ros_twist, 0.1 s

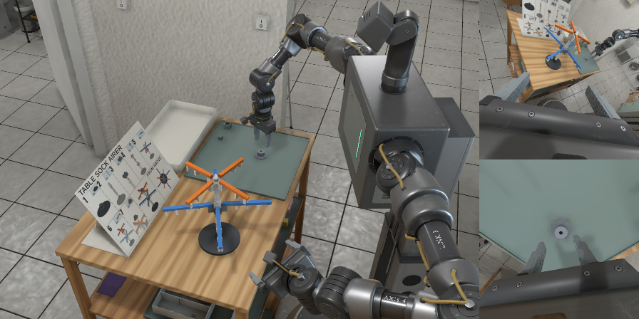R 350 -534 91, 0 0 -100, 64 -77 0, 54. L 370 322 390, 34 -79 -52, -77 -55 33, 110. Base. Camera 449 1087 1368, 0 -76 -65, -100 1 -1

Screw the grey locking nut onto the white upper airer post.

right_twist: {linear: {x: 0.002, y: -0.007, z: -0.005}, angular: {x: 0.00, y: 0.00, z: 0.00}}
right_gripper: {position: 0.054}
left_twist: {linear: {x: 0.000, y: 0.000, z: 0.000}, angular: {x: 0.00, y: 0.00, z: 0.00}}
left_gripper: {position: 0.110}
cmd_vel: {linear: {x: 0.000, y: 0.000}, angular: {z: 0.00}}
